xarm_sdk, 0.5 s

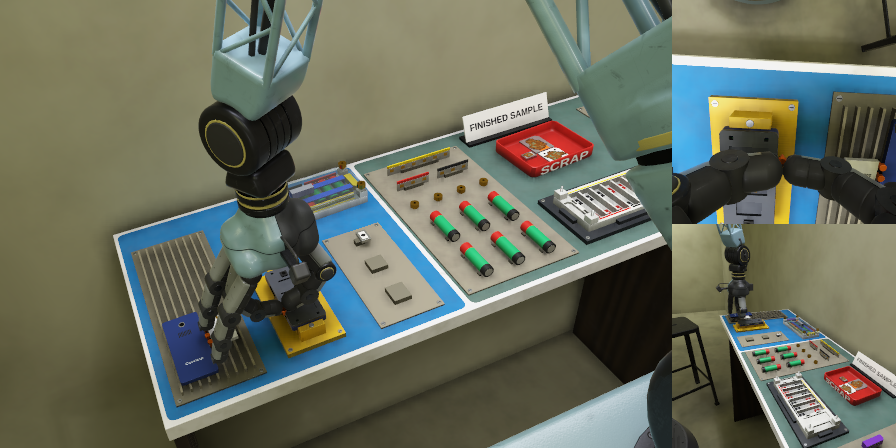R 578 147 51, 1 0 -100, 0 100 0, 0, tips 0 -13 158, 30 96 176, 0 9 160, -30 96 176. Base. Camera -24 287 670, 73 -28 -62, -40 -91 -7
arm.set_servo_cartesian([578.1, 147.3, 51.2, -179.9, 0.6, -179.8])
arm.set_gripper_position(0)
arm.move_thumb(0.0, -13.5, 158.0)
arm.move_index(30.3, 95.6, 176.2)
arm.move_middle(0.0, 9.4, 160.3)
arm.move_ring(-30.3, 96.4, 175.9)
base.move(0.0, 0.0, 0.0)

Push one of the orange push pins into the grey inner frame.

arm.set_servo_cartesian([569.6, 132.6, 47.5, -179.6, 0.3, -179.9])
arm.move_thumb(0.0, -6.4, 153.9)
arm.move_index(30.3, 95.8, 176.1)
arm.move_middle(0.0, -1.9, 153.2)
arm.move_ring(-30.3, 96.0, 176.1)
